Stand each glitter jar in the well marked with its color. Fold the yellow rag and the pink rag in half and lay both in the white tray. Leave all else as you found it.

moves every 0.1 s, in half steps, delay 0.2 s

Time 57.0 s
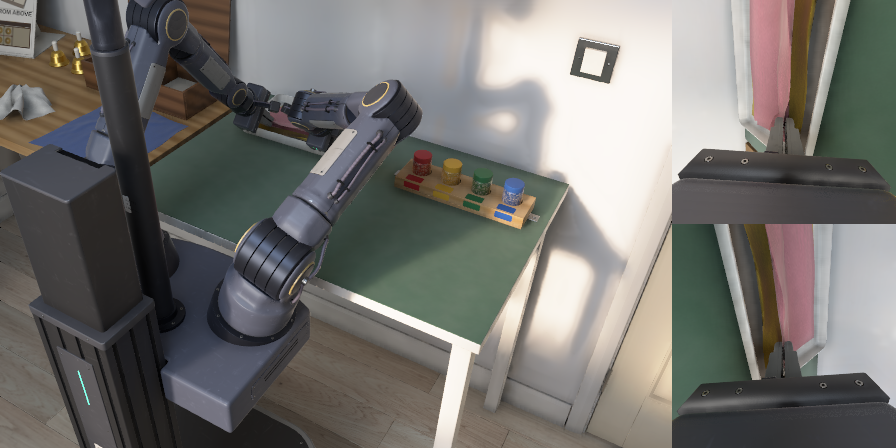C538 R503720614533571563533429563002e525646519 L457720638533571563467571437003e415619555

hold
hold
R499498497500500500513 L499498497500500500512
hold
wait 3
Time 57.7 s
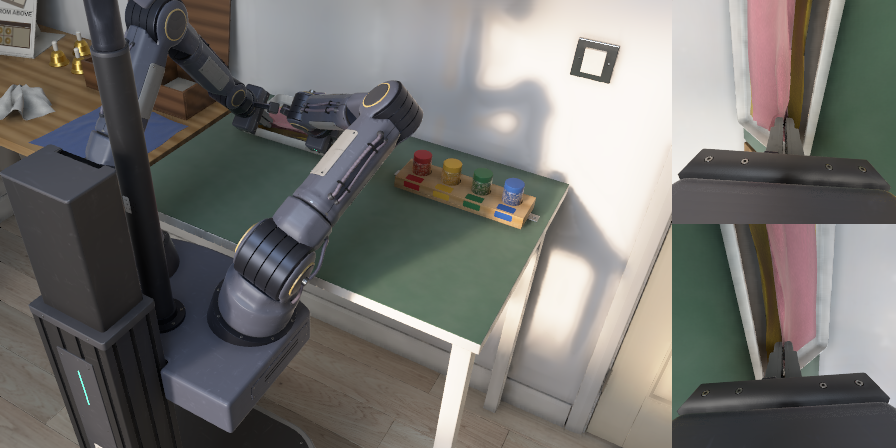C538 R503719614533571563533429563008e525645518 L457720638533571562467570437014e415619555

hold
R494490493 L497488492
R489474482 L491472481
R485456471500500500540 L485456471500500500540
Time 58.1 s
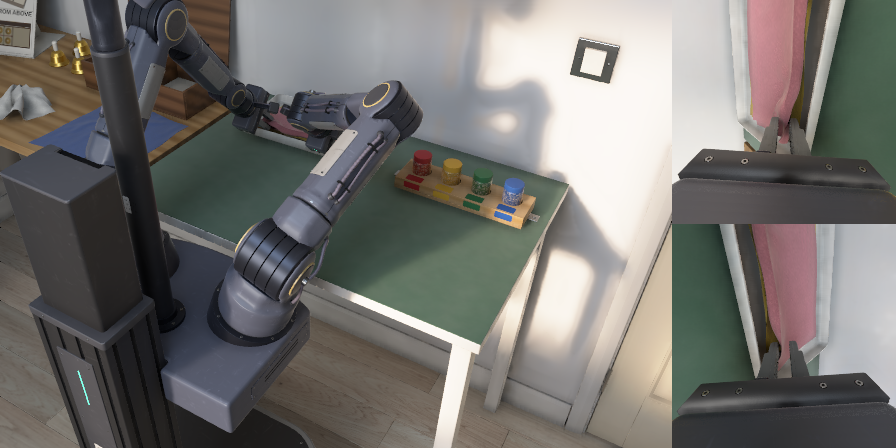C538 R503719614533571563533429563015e525645518 L457719638533571562467570437015e415618555

R482448463497500501540 L479450464497500501540
R482446452491500505540 L473446457491500505540
R479440440482500510540e504462458 L464442449482500510540
R477436428475500513540e506464452 L456438441474500514540e431466449
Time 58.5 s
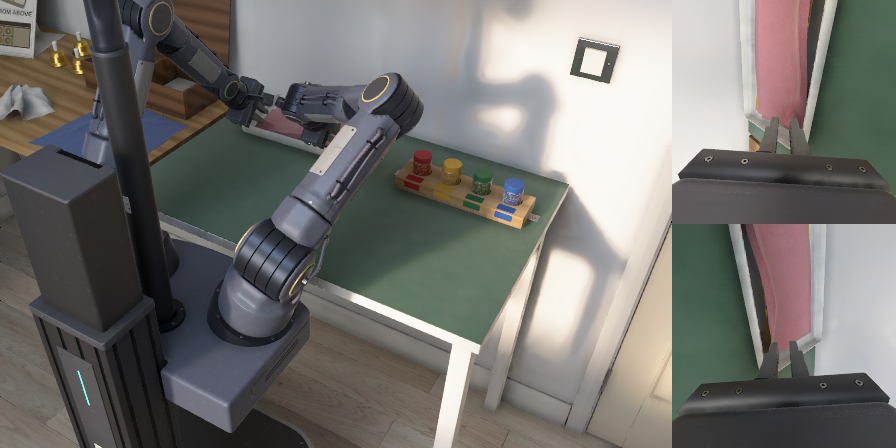C538 R500710607532573561534431564018e524638512 L453710631532573561467569435019e407611546

R477438424469500515540e505468456 L452436437468500516540e431474453
R476436421467500516534e502470457 L451434434466500517532
R477438424468500516500e500476465 L451436438468500516500
R479448435471500515500 L457446445474500514500
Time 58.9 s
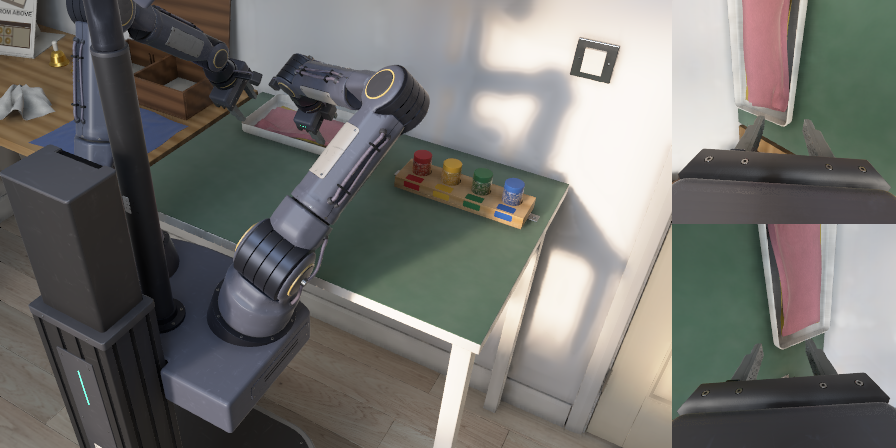C538 R495697592524586545540449576075e525630502 L443697618524586544460550423059e392605536

R485460451477500512500 L469460457479500512500
R492474468486500507500 L481474474487500509500
R498490486 L492488490494500504500
hold
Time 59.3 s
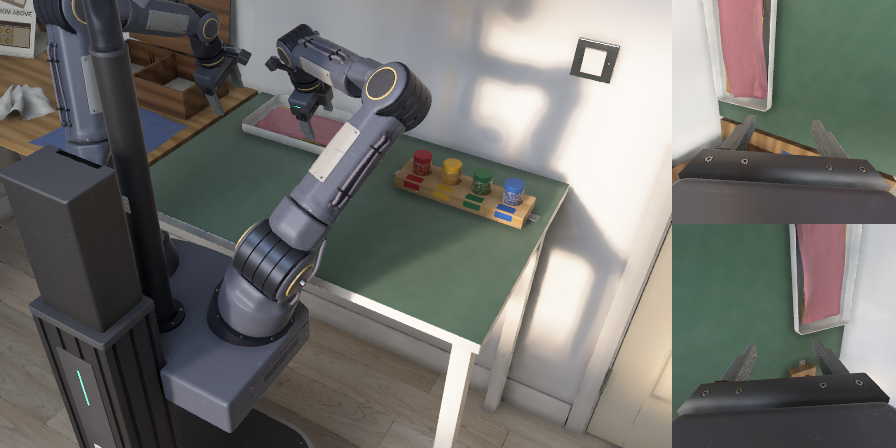C538 R492688581516594531543465583081e525627498 L436688610516594531457535417080e384604533

hold
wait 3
R501498498 L502500496
hold
hold
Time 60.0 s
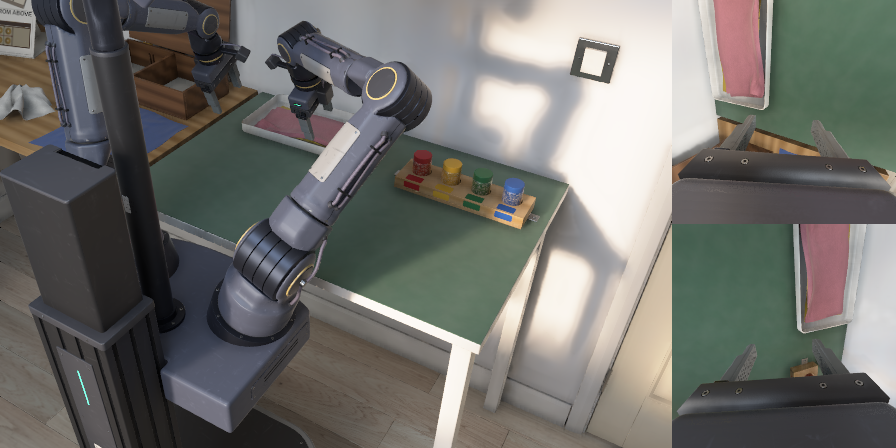C538 R491688581516594531543465583081e525627497 L436688610516594530457534417080e384604533

hold
hold
hold
hold
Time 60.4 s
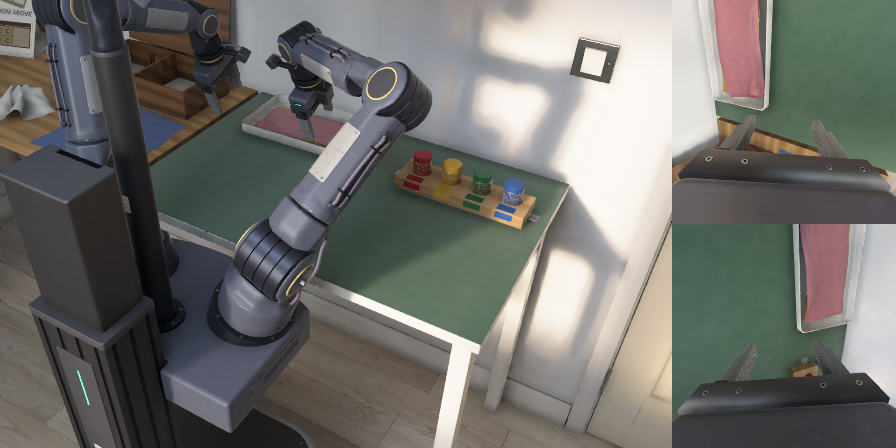C538 R492688581516594531543465583081e525627497 L437688609516594530457534417080e384604533

hold
hold
hold
hold
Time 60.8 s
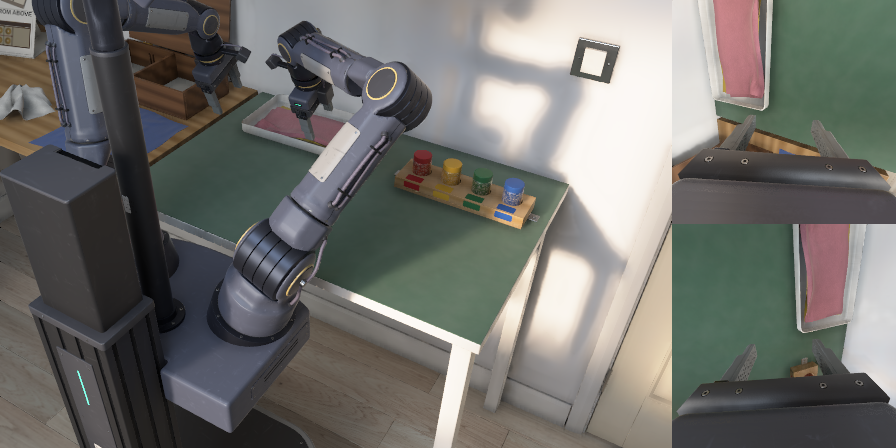C538 R492688581516594531543465583081e525627497 L437688609516594530457534417080e384604533

hold
hold
hold
hold
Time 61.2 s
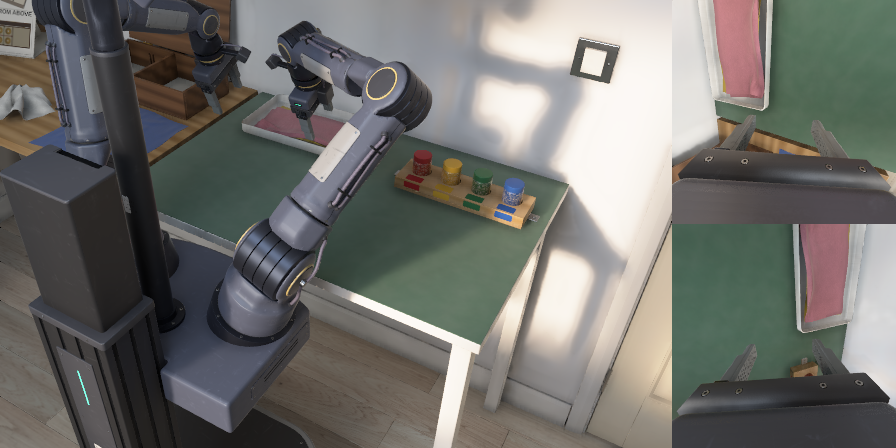C538 R492688581516594531543465583081e525627497 L437688609516594530457534417080e384604533

done
